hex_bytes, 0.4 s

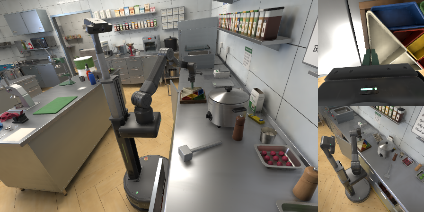R 283 639 1504, 0 100 0, -16 0 -99, 3. Base. Camera 715, -5 48 88, 99 11 0

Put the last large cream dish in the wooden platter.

7FC80087F800800800FFF800800800
